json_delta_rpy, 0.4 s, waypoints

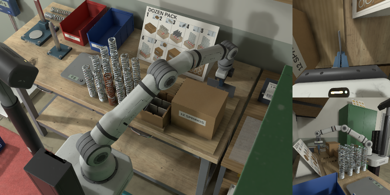R 699 -327 97, 0 0 -100, 100 0 0, 2. Base. Camera -397 -576 1300, 54 34 -77, 49 -87 -5

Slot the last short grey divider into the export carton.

{"arm": {"position": {"x": -3.6, "y": 17.9, "z": 72.5}, "rotation": {"roll": 0.6, "pitch": -0.2, "yaw": -6.1}, "grip": 0.00}}
